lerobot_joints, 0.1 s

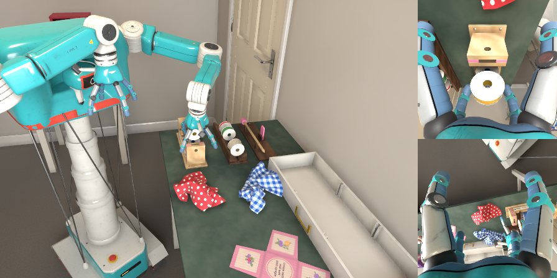R joints 93 24 -56 101 97 -106 6, 355 -3 334, 0 0 -100, 0 100 0, 126, tips 0 -73 123, 72 0 123, 0 72 123, -72 0 123. L joints 63 53 -66 99 -95 99 -19, 419 270 130, -22 14 -96, 21 -96 -19, 120, tips 0 88 115, 88 0 115, 0 -46 124, -47 0 125. Torso joints 478. Base. Camera 1126 -378 739, -59 60 -54, 70 71 2
{"right_j1.pos": 92.8, "right_j2.pos": 24.2, "right_j3.pos": -56.0, "right_j4.pos": 100.6, "right_j5.pos": 97.2, "right_j6.pos": -106.1, "right_j7.pos": 6.3, "right_grip.pos": 100, "right_thumb_x.pos": 0.0, "right_thumb_y.pos": -72.6, "right_thumb_z.pos": 123.2, "right_index_x.pos": 72.4, "right_index_y.pos": 0.0, "right_index_z.pos": 123.3, "right_middle_x.pos": 0.0, "right_middle_y.pos": 72.4, "right_middle_z.pos": 123.3, "right_ring_x.pos": -72.4, "right_ring_y.pos": 0.0, "right_ring_z.pos": 123.3, "left_j1.pos": 63.4, "left_j2.pos": 52.8, "left_j3.pos": -65.9, "left_j4.pos": 98.6, "left_j5.pos": -95.2, "left_j6.pos": 99.4, "left_j7.pos": -19.3, "left_grip.pos": 95, "left_thumb_x.pos": 0.0, "left_thumb_y.pos": 87.9, "left_thumb_z.pos": 114.7, "left_index_x.pos": 87.7, "left_index_y.pos": 0.0, "left_index_z.pos": 114.7, "left_middle_x.pos": 0.0, "left_middle_y.pos": -45.9, "left_middle_z.pos": 124.3, "left_ring_x.pos": -46.8, "left_ring_y.pos": 0.0, "left_ring_z.pos": 124.8, "t1.pos": 477.9, "forward.pos": 0.0, "left.pos": 0.0, "turn_left.pos": 0.0}

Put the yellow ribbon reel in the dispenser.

{"right_j1.pos": 92.8, "right_j2.pos": 24.2, "right_j3.pos": -56.0, "right_j4.pos": 100.6, "right_j5.pos": 97.2, "right_j6.pos": -106.1, "right_j7.pos": 6.3, "right_grip.pos": 100, "right_thumb_x.pos": 0.0, "right_thumb_y.pos": -72.5, "right_thumb_z.pos": 123.2, "right_index_x.pos": 72.3, "right_index_y.pos": 0.0, "right_index_z.pos": 123.3, "right_middle_x.pos": 0.0, "right_middle_y.pos": 72.3, "right_middle_z.pos": 123.3, "right_ring_x.pos": -72.3, "right_ring_y.pos": 0.0, "right_ring_z.pos": 123.3, "left_j1.pos": 63.2, "left_j2.pos": 52.8, "left_j3.pos": -65.9, "left_j4.pos": 98.6, "left_j5.pos": -95.3, "left_j6.pos": 99.3, "left_j7.pos": -19.4, "left_grip.pos": 84, "left_thumb_x.pos": 0.0, "left_thumb_y.pos": 87.7, "left_thumb_z.pos": 115.1, "left_index_x.pos": 87.4, "left_index_y.pos": 0.0, "left_index_z.pos": 114.5, "left_middle_x.pos": 0.0, "left_middle_y.pos": -37.2, "left_middle_z.pos": 124.4, "left_ring_x.pos": -37.2, "left_ring_y.pos": 0.0, "left_ring_z.pos": 124.3, "t1.pos": 477.9, "forward.pos": -0.2, "left.pos": 0.0, "turn_left.pos": 0.0}
